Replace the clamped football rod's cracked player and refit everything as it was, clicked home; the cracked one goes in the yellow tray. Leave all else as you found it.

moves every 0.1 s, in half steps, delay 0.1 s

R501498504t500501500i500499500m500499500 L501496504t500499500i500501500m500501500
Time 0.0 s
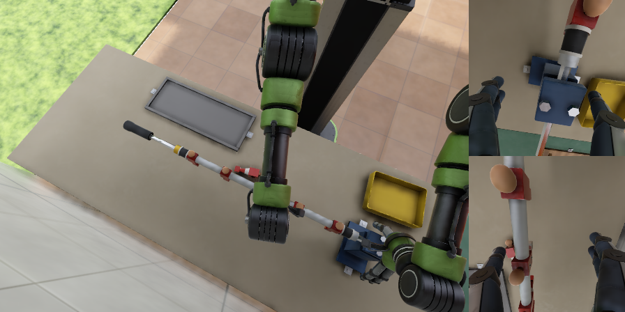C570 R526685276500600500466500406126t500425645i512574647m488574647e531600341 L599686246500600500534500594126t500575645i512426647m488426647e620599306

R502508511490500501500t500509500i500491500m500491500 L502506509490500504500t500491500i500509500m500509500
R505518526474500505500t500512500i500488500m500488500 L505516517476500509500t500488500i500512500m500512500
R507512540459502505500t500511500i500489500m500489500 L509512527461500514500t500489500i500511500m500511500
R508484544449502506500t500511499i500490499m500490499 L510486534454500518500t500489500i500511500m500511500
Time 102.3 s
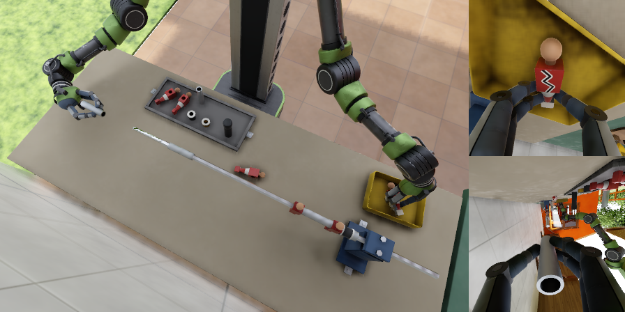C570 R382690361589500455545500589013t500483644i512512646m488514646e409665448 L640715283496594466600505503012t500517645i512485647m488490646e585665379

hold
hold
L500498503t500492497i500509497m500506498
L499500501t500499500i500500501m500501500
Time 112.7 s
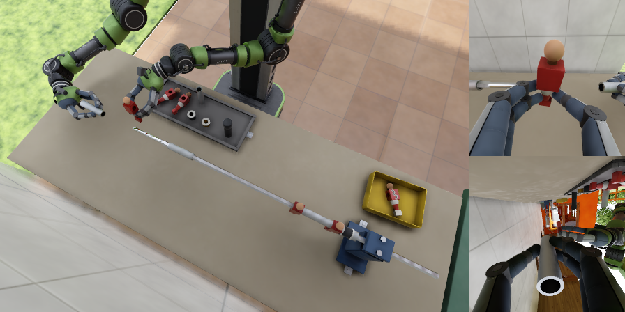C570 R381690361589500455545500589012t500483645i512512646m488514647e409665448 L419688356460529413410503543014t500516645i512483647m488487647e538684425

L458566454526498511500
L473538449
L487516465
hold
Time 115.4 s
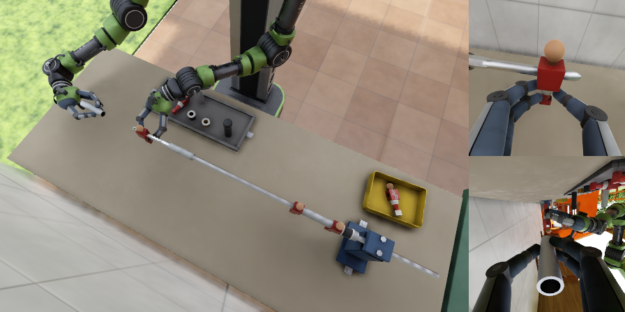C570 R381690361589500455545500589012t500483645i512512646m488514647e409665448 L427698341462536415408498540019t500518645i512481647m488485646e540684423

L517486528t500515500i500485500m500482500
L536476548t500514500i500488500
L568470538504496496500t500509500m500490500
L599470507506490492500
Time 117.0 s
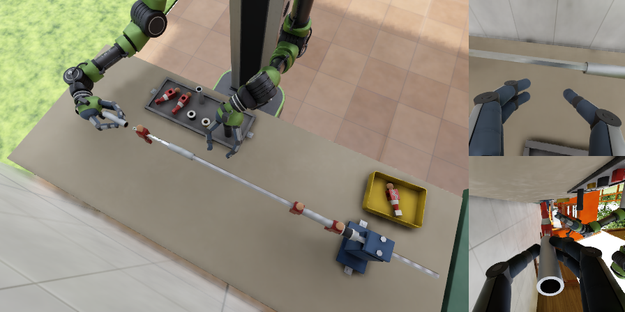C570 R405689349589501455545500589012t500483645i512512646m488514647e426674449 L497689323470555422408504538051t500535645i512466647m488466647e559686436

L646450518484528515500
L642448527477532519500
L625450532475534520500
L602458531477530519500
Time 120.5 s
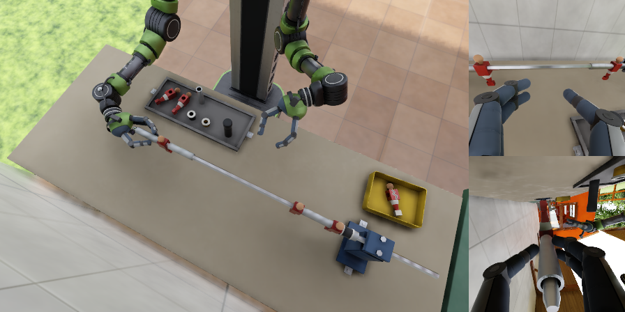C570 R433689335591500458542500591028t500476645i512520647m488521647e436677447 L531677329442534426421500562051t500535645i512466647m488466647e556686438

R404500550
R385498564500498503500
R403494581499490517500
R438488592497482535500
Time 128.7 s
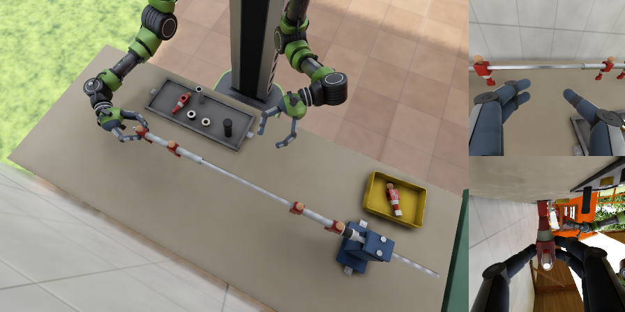C570 R424690340590501457543502590024t500478645i512519647m488518647e433676448 L531677329442534426421500562051t500535645i512466647m488466647e556686438

Rt500497499i500503499m500503499
R498498504t500492500i500508500m500510500
R474498516t500484500i500516500m500517500
R446496533499498501500t500487501i500515500m500516500
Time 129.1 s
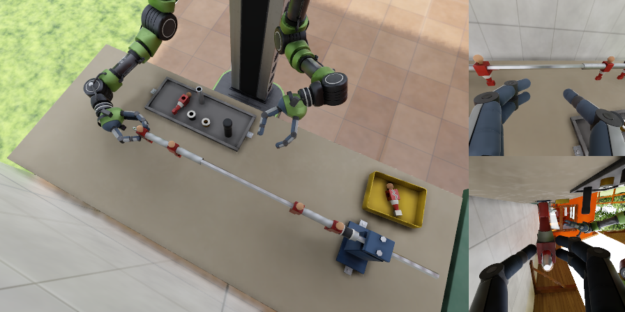C570 R424690340591501457542502590036t500472645i512525647m488525647e433676448 L531677329442534426421500562051t500535645i512466647m488466647e556686438

R428494555497492511500t500492500
R432490573493484522500
R465484583490474542500
R502480588486464556500
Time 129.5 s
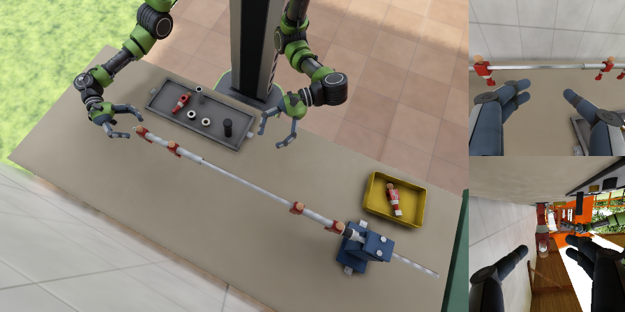C570 R413690349592507462537507592059t500461645i512537647m488538647e427675449 L531677329442534426421500562051t500535645i512466647m488466647e556686438

R533478586484458566500
R552478583484454569500
R566482575484454569500
R579488569484454569500
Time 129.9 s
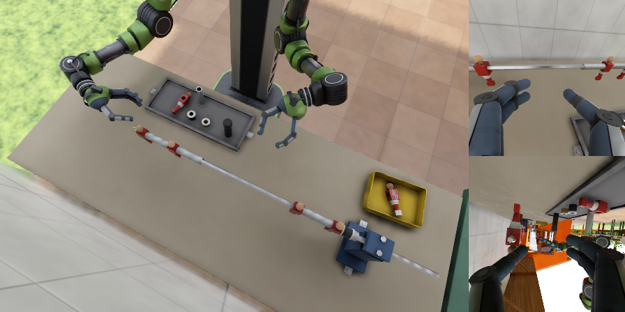C570 R418687364590539481510525596060t500461645i512538647m488538647e431677453 L531677329442534426421500562051t500535645i512466647m488466647e556686438

R592494559484454569500
R605496553484454569500
R614500547484454569500
R620502545484454569500
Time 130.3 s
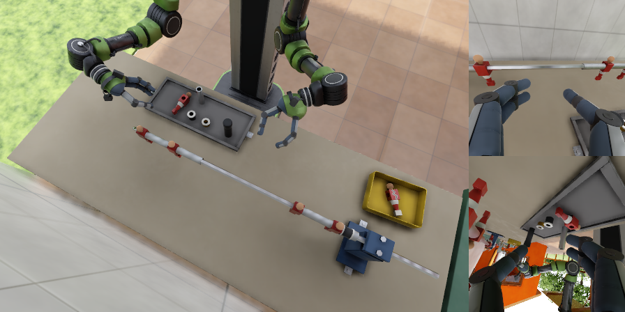C570 R433687374571571497473530592060t500461645i512538647m488538647e440681456 L531677329442534426421500562051t500535645i512466647m488466647e556686438

R621504544484454569500
R623504545484454569500
R623506545484456569500
R618506543484456566500
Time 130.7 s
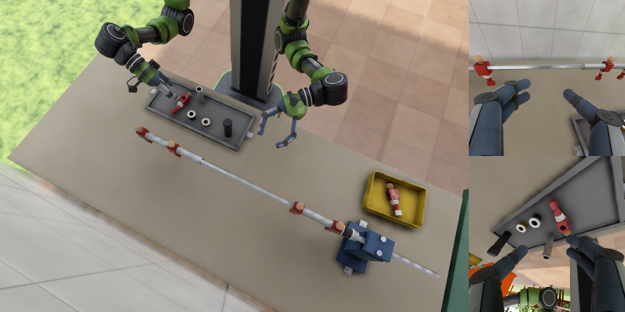C570 R452689381537593504440520578060t500461645i512538647m488538647e452684462 L531677329442534426421500562051t500535645i512466647m488466647e556686438

R604506540486462559500
R584504532488468546500
R553502522492480529500
hold
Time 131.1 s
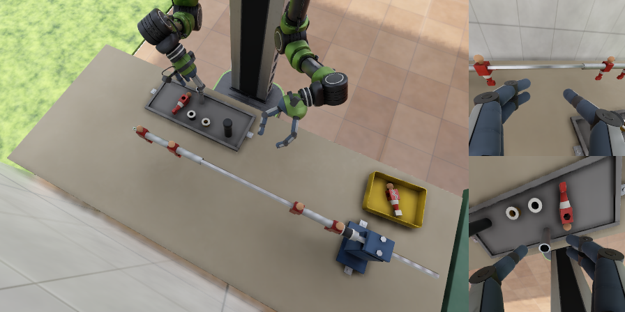C570 R468690387503600501421502562060t500461645i512538647m488538647e458685467 L531677329442534426421500562051t500535645i512466647m488466647e556686438

hold
hold
hold
hold
hold
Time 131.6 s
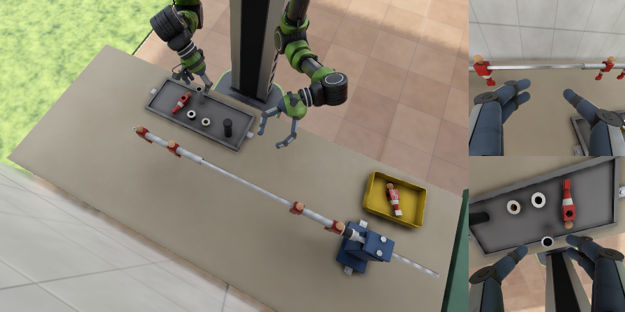C570 R470690388500600500420500560060t500461645i512538647m488538647e459686468 L531677329442534426421500562051t500535645i512466647m488466647e556686438

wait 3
R500528503t500505500i500495500m500495500
R501558504
R501586504t500505500i500495500m500495500
R501594504t500505500i500495500m500495500
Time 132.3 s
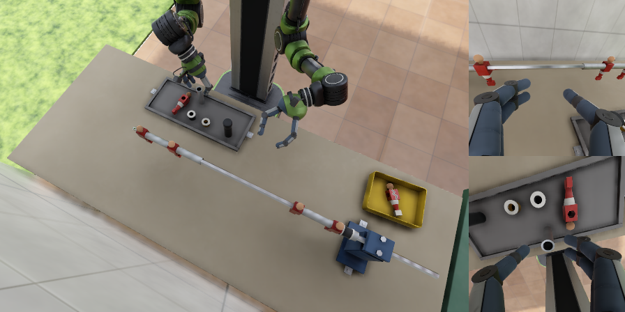C570 R470698388500600500420500560051t500466645i512533647m488534647e459686472 L531677329442534426421500562051t500535645i512466647m488466647e556686438

R500586503t500505500i500495500m500495500
R500572503t500505500i500495500m500495500
R500546503t500505500i500495500m500494500
Rt500505500i500495500m500494500
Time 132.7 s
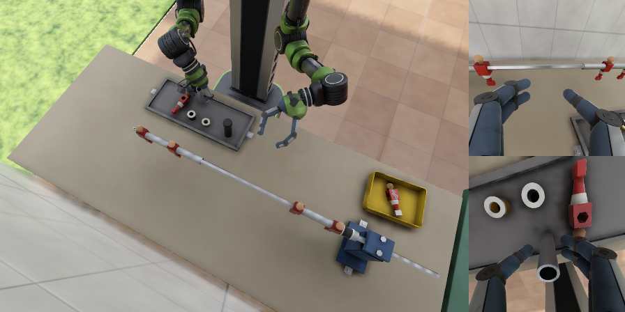C570 R470710388500600500420500560040t500471645i512528647m488528647e459687478 L531677329442534426421500562051t500535645i512466647m488466647e556686438

Rt500505500i500495500m500494500
Rt500505500i500495500m500494500
Rt500505500i500495500m500494500
Rt500505500i500495500m500494500
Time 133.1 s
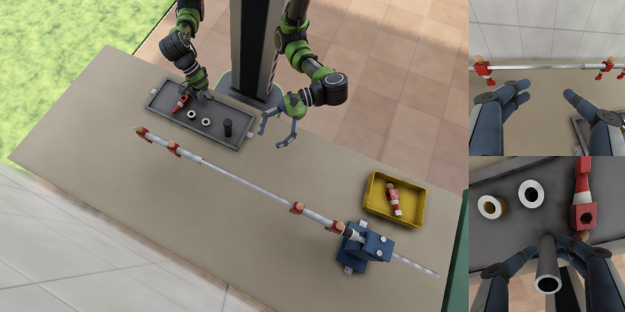C570 R470711388500600500420500560027t500478645i512522647m488521647e459687479 L531677329442534426421500562051t500535645i512466647m488466647e556686438

Rt500505500i500495500m500494500
Rt500505500i500495500m500494500
Rt500505500i500495500m500494500
Rt500500501i500495500m500497500
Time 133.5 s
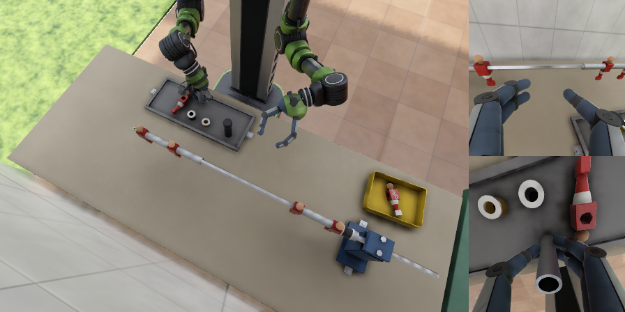C570 R470711388500600500420500560016t500483646i512517647m488515647e459687479 L531677329442534426421500562051t500535645i512466647m488466647e556686438

Rt500501500i500499500m500498499
Rt500509497i500495498m500493497
Rt500516493i500490496m500488495
Rt500520490i500486494m500484493
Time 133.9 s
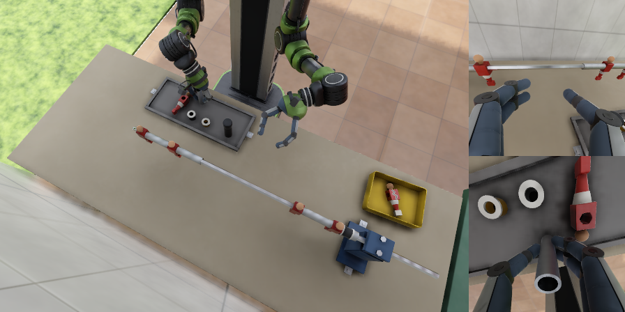C570 R470711388500600500420500560014t500484645i512515647m488514647e459687479 L531677329442534426421500562051t500535645i512466647m488466647e556686438

Rt500518491
Ri500486494m500483493
R496480501501502499500t500517493
R490448498502504496500
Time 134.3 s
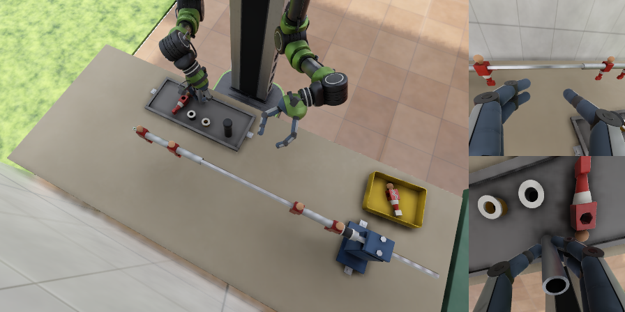C570 R470711388500600500420500560012t500486644i512515646m488514647e459687479 L531677329442534426421500562051t500535645i512466647m488466647e556686438

R465426489505512482500
R426426478509526462500
R391440470512538443500
R370452465516546431500
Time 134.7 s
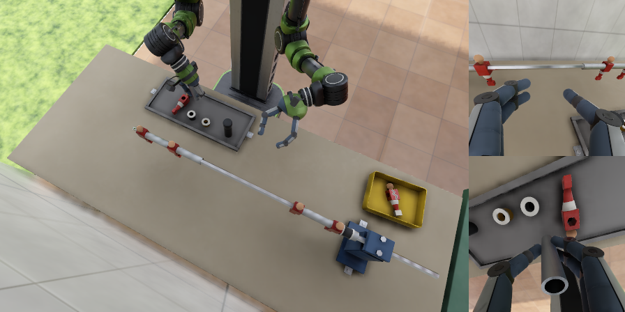C570 R461700385518598503429511569012t500485644i512515646m488514647e456686470 L531677329442534426421500562051t500535645i512466647m488466647e556686437

R361458464516548429500
R361460464516548429500
R363462466516548429500
R367466464516548429500
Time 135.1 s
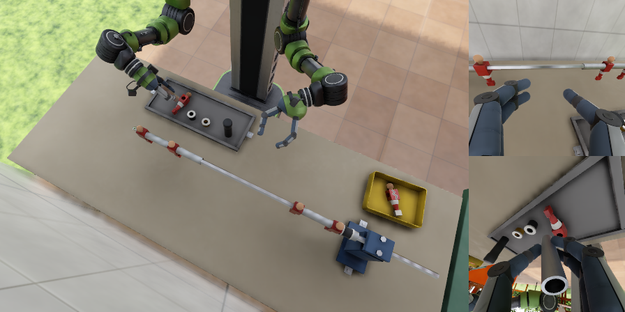C570 R439693378557582502459527587012t500485644i512515646m488514647e445683460 L531677329442534426421500562051t500535645i512466647m488466647e556686438

R374470460516548429500
R386476453516548429500
R401484445516548429500
R415492434516548429500
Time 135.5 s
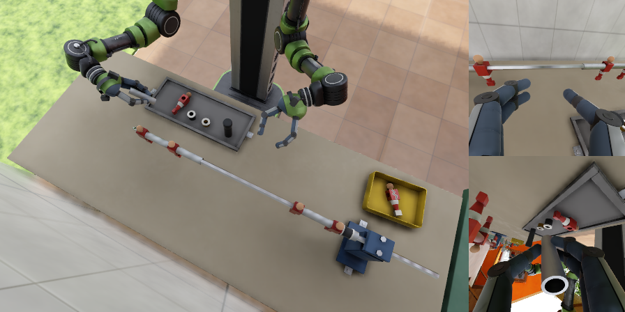C570 R420688370585552488496527596012t500485644i512515646m488514647e432678454 L531677329442534426421500562051t500535645i512466647m488466647e556686438

R430500426517548430500
R444508418517548430500
R457512417516546434500
R468514424514542441500
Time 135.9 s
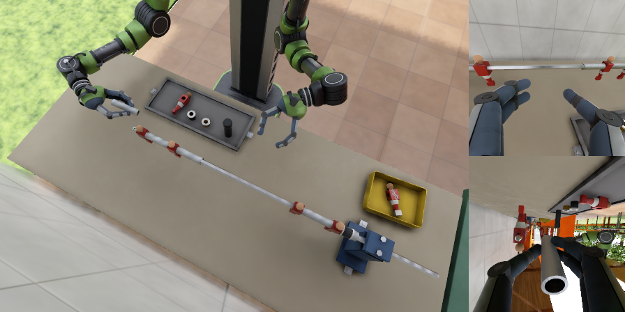C570 R409688357593517467531512594012t500485644i512515646m488514647e426675451 L531677329442534426421500562051t500535645i512466647m488466647e556686438

R480512440510532455500
R492508464507520475500
hold
hold
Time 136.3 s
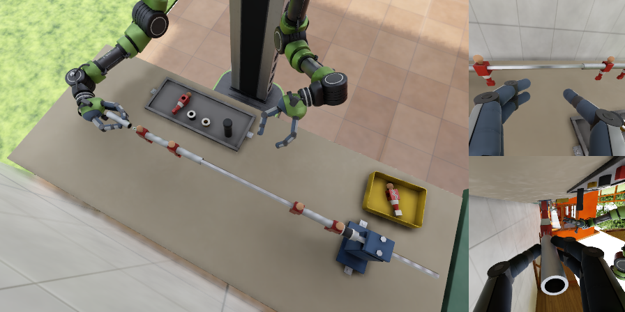C570 R406689349589500455545500589012t500485644i512515646m488514647e425674449 L531677329442534426421500562051t500535645i512466647m488466647e556686438

hold
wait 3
R504498502
hold
hold
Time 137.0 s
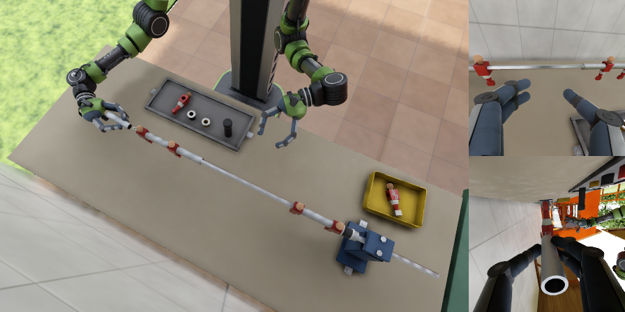C570 R406689348589501454546500589012t500485644i512515646m488514647e426674449 L531677329442534426421500562051t500535645i512466647m488466647e556686438

hold
R504498499499492499500
R509498495497486497500
R517498489497486497500
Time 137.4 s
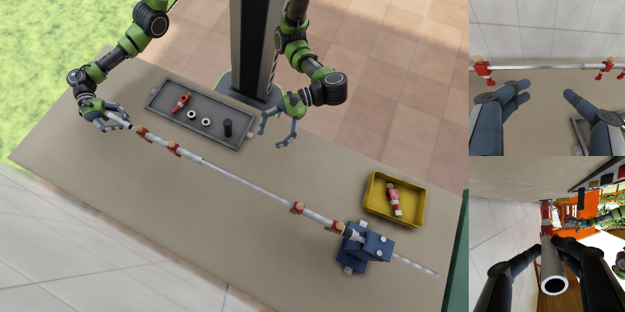C570 R407689348590500457543500590012t500485644i512515646m488514647e425673448 L531677329442534426421500562051t500535645i512466647m488466647e556686438

R526498487t500516493i500485494m500482492
R536498483
R545498481
R558498474
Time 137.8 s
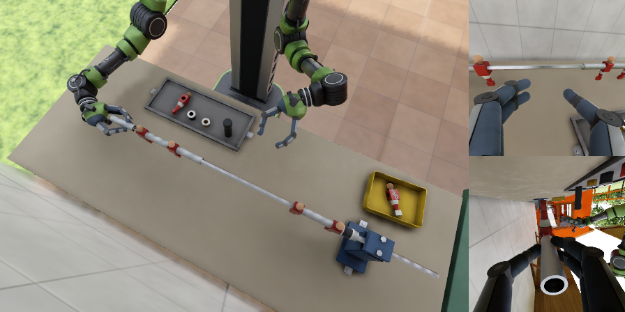C570 R412689345592499461539500592012t500485644i512514646m488514647e425673446 L531677329442534426421500562051t500535645i512466647m488466647e556686438

R569498466
R578500461
R582500460
R577498462
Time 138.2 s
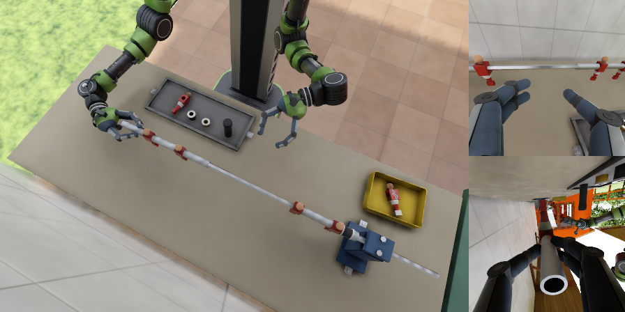C570 R424689339592499461539500592012t500485644i512514646m488514647e431674445 L531677329442534426421500562051t500535645i512466647m488466647e556686438

R566498469
R543498482
R522498491
hold
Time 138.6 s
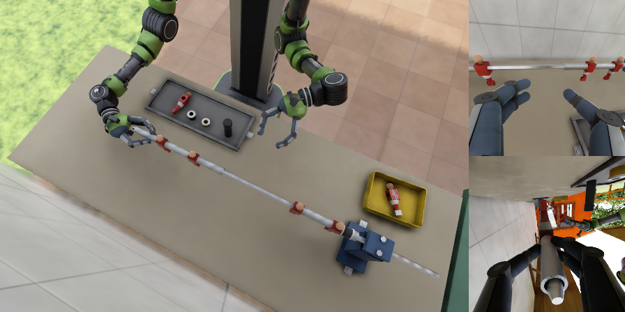C570 R433689335592499461539500592012t500485644i512514646m488514647e435675445 L531677329442534426421500562051t500535645i512466647m488466647e556686438

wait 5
R500498503
hold
hold
Rt500508497i500493497m500491497
R501498501t500499500i500499500m500499500
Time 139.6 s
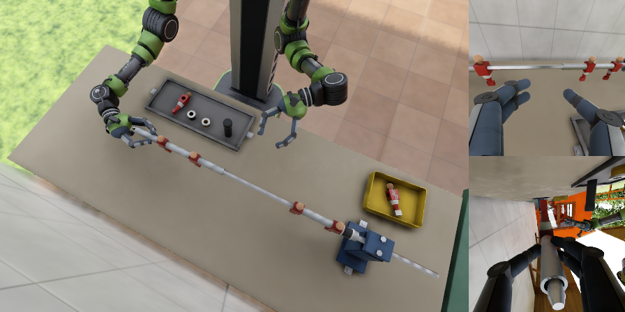C570 R433689335592499461539500592012t500485644i512514646m488514647e435675444 L531677329442534426421500562051t500535645i512466647m488466647e556686438

Rt500499500i500501500m500502500
Rt500498500i500503500m500503500
Rt500497500i500504500m500504500
R497498503t500492500i500508500m500509500
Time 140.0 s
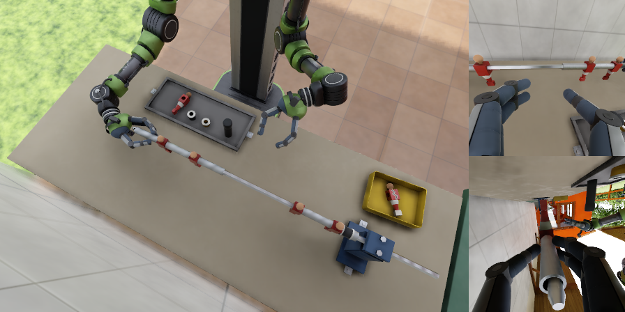C570 R433689335592499461539500592019t500482645i512518646m488517647e435675444 L531677329442534426421500562051t500535645i512466647m488466647e556686438

R474500516t500484501i500516500m500517500
R443500530
R409500548i500510500
R391498562499498501500t500496500
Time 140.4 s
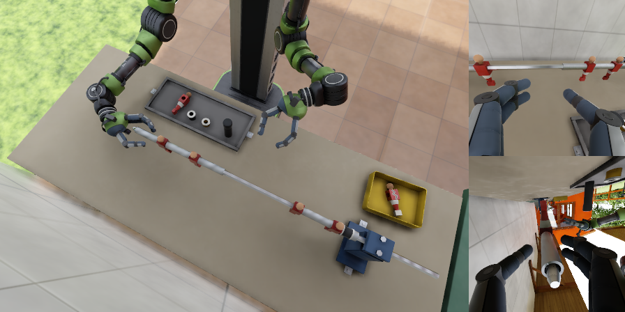C570 R425689338592499461539500592049t500467646i512532647m488533647e432675445 L531677329442534426421500562051t500535645i512466647m488466647e556686438

R402494576497490514500
R431490585493482528500
R476486590488472546500
R513484591485464557500
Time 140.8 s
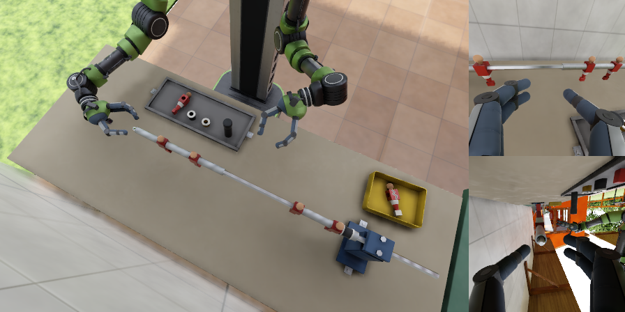C570 R412688351594509468531508595052t500465646i512534647m488534647e425673447 L531677329442534426421500562051t500535645i512466647m488466647e556686438

R537484588483458564500
R549488583483456567500
R555496575481456569500
R561504566481456569500
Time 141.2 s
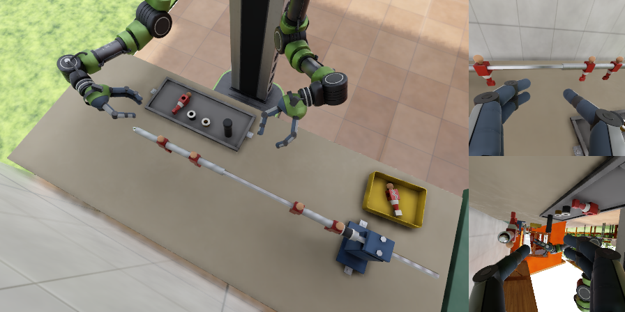C570 R419687366589543487502524597052t500465646i512534647m488534647e429676452 L531677329442534426421500562051t500535645i512466647m488466647e556686438

R567512558483456570500
R573520553484456569500
R576524547483456567500
R579530545483456567500
